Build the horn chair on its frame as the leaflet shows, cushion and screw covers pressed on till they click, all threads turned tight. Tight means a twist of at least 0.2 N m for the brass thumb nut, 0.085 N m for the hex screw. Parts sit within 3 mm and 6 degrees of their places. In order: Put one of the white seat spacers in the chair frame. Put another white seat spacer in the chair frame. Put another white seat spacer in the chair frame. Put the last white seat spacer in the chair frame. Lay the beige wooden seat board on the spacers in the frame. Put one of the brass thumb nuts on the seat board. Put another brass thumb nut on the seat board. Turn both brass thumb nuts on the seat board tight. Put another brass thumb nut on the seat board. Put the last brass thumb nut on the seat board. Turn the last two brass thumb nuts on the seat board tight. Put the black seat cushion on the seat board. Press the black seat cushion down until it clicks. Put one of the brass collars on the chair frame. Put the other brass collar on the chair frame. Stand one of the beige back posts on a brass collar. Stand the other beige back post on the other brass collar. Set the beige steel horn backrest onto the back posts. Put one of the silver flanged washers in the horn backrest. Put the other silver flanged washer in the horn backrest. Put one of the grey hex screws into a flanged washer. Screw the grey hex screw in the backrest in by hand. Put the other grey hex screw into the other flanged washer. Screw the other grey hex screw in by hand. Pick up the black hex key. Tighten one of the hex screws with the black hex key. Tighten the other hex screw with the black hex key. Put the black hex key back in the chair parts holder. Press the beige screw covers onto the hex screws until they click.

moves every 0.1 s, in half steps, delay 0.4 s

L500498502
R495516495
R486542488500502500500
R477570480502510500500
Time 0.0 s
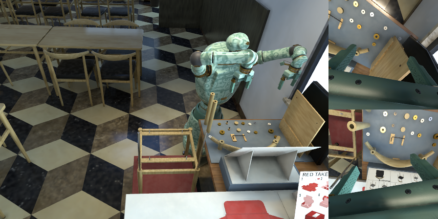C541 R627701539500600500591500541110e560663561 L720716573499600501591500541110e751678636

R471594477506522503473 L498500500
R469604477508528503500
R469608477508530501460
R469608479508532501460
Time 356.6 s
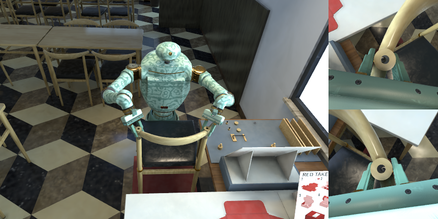C541 R481734469541581459428500430035e425724546 L571735474465582455421500562035e618728553

R499506504 L502506502
R499506504 L501506504
R499508504 L501508504
R497508504 L502508502
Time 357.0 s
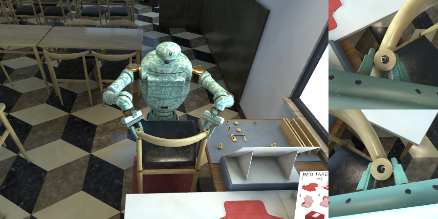C541 R481737469540582459428500430035e424726546 L571737474465582455421500562035e618730553

R499508504 L502508502
R499506504 L502506502
R499506504 L502506502
R500496502 L502496502
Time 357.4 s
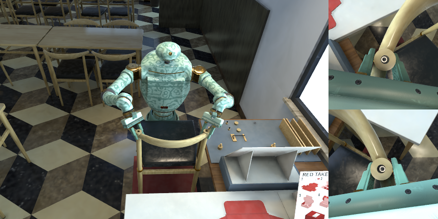C541 R481739469541582459428500430035e424727546 L571740474465582455421500562035e619732554

R499496504
hold
hold
hold
hold
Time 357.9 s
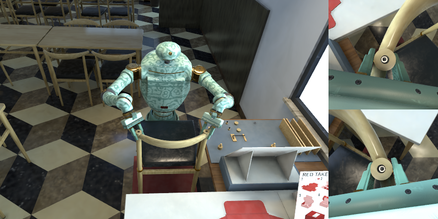C541 R481739469541582459428501430035e424727546 L571740474465582455421500562035e619732554

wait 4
R500498502500500500521 L500498502498500500521
hold
L500498502
L500500502500500500500
R500496502 L500496502
R495472509500500502500 L503480507
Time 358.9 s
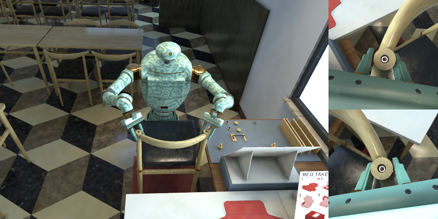C541 R481739469541581459428501430056e424727546 L571740474465582455421500562056e619732554

R490442515 L506460511
R489412519 L510440516
R496400524500500500479 L510426516500500500491
R522418544502498502500 L506418515500498500500
R550448568505496505500 L498414516502492498487
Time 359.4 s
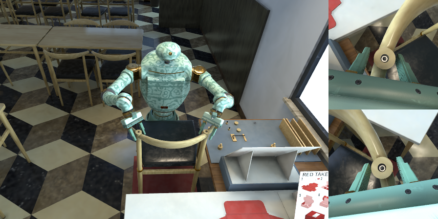C541 R480735470540582459428500430056e423724546 L572737474465582455421500562056e619730554

R566488583505496505500 L482428528505482497500
R570520587503496505500 L467448544505474497500
R568542587504496503500 L460488553505476497500
R566550585 L460520553504482499500
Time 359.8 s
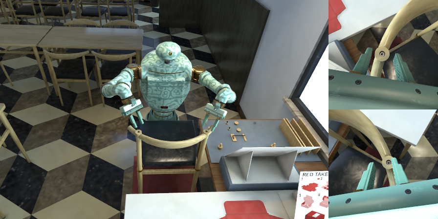C541 R483718478539583460429500430035e425713547 L573721477465582454420500560035e618718553

R556546569504498501500 L467534542504490499500
R541536551 L477530531502496500500
R522520528 L485516518
R508506511
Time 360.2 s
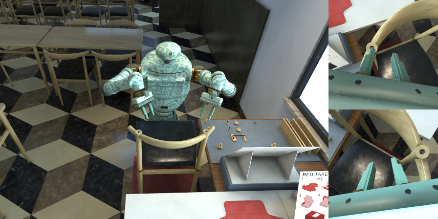C541 R497722496538585462430499428035e423715547 L566714486475584452411501546035e619712554

R501500504
hold
hold
hold
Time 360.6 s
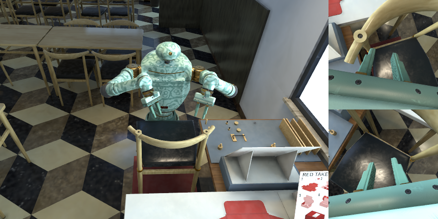C541 R504729505537585463431499428035e424716546 L562719492477585452410500543035e621714555

L500500500
R498498500
L500498500
hold
hold
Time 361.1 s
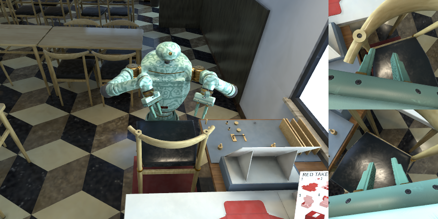C541 R504729505538585464431500428035e424716546 L562719492477585452410500544035e621714555

hold
B500501501
B499506503
B499513507
B498521511
R506500501 B497528515
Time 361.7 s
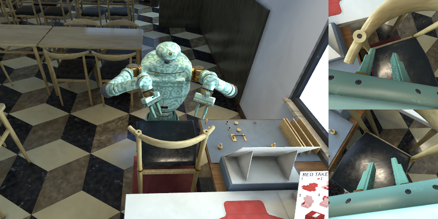C541 R504729505538585464431500428035e424716546 L562719491477585452410500544035e621714555

B497534518
B496540521
B495545524
B495551528
